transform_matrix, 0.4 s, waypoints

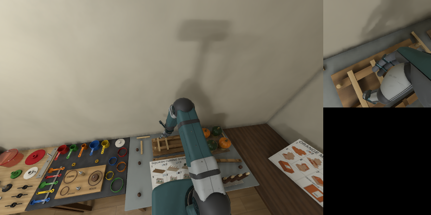R 570 109 150, -10 56 -82, 50 -69 -53, 46, tips 15 17 125, 24 77 126, 6 77 125. Base. Camera 23 167 1033, 73 -6 -68, -8 -100 0
matrix: 0.859 0.501 -0.104 0.570 0.468 -0.687 0.556 0.109 0.207 -0.526 -0.825 0.150; gripper: 0.046; thumb: 0.015 0.017 0.125; index: 0.024 0.077 0.126; middle: 0.006 0.077 0.125
base: 0.000 0.000 0.000

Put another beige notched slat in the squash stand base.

matrix: 0.667 0.731 -0.144 0.584 0.689 -0.531 0.494 0.158 0.285 -0.429 -0.857 0.140; gripper: 0.065; thumb: 0.015 0.004 0.125; index: 0.024 0.089 0.126; middle: 0.007 0.090 0.125
